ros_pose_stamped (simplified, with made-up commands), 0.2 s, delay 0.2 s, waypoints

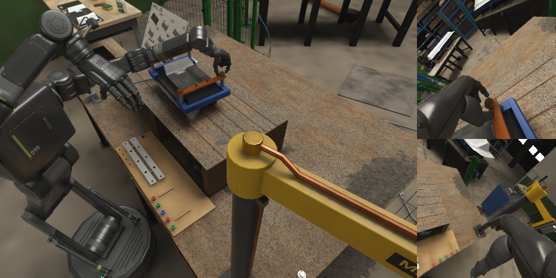R 431 71 639, 0 0 -100, 100 0 0, 96, tips 15 -12 123, 21 106 124, 4 106 125, -13 107 122, -28 104 102. L 546 633 397, -1 0 -100, -58 -81 0, 18, tips 12 -25 125, 18 -71 125, 6 -44 74, -10 -41 65, -21 -40 59. Base. Camera 885 -399 1090, -27 63 -73, 94 33 -5
right_pose: {position: {x: 0.4315, y: 0.0709, z: 0.6385}, orientation: {x: -0.707, y: -0.707, z: 0.003, w: 0.000}}
right_gripper: {position: 0.0960}
right_thumb: {thumb_x: 0.0149, thumb_y: -0.0120, thumb_z: 0.1231}
right_index: {index_x: 0.0211, index_y: 0.1056, index_z: 0.1242}
right_middle: {middle_x: 0.0039, middle_y: 0.1063, middle_z: 0.1253}
right_ring: {ring_x: -0.0126, ring_y: 0.1067, ring_z: 0.1216}
right_little: {little_x: -0.0282, little_y: 0.1043, little_z: 0.1022}
left_pose: {position: {x: 0.5461, y: 0.6335, z: 0.3974}, orientation: {x: 0.952, y: -0.307, z: -0.004, w: 0.001}}
left_gripper: {position: 0.0178}
left_thumb: {thumb_x: 0.0121, thumb_y: -0.0248, thumb_z: 0.1248}
left_index: {index_x: 0.0176, index_y: -0.0711, index_z: 0.1252}
left_middle: {middle_x: 0.0065, middle_y: -0.0441, middle_z: 0.0736}
left_ring: {ring_x: -0.0097, ring_y: -0.0411, ring_z: 0.0654}
left_little: {little_x: -0.0211, little_y: -0.0397, little_z: 0.0592}
base: {forward: 0.0000, left: 0.0000, turn_left: 0.000}

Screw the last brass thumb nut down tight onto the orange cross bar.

right_pose: {position: {x: 0.4317, y: 0.0710, z: 0.6384}, orientation: {x: -0.707, y: -0.707, z: 0.001, w: 0.000}}
left_pose: {position: {x: 0.5461, y: 0.6335, z: 0.3978}, orientation: {x: 0.952, y: -0.307, z: 0.002, w: -0.001}}
left_gripper: {position: 0.0112}
left_thumb: {thumb_x: 0.0161, thumb_y: -0.0298, thumb_z: 0.1238}
left_index: {index_x: 0.0146, index_y: -0.0651, index_z: 0.1242}
left_middle: {middle_x: 0.0065, middle_y: -0.0441, middle_z: 0.0732}
left_ring: {ring_x: -0.0097, ring_y: -0.0411, ring_z: 0.0650}
left_little: {little_x: -0.0207, little_y: -0.0398, little_z: 0.0587}
base: {forward: 0.0000, left: 0.0002, turn_left: 0.000}
